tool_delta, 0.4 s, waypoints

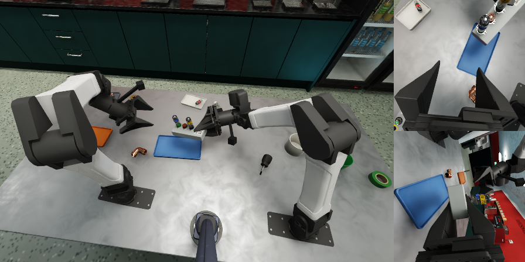R 2 511 386, -97 21 -11, -22 -97 9, 24. L -180 489 450, 59 79 17, 14 10 -98, 75. Camera 1488, 0 79 61, 100 0 0

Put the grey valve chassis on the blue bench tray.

R539505525502510488490 L530565498486494524500
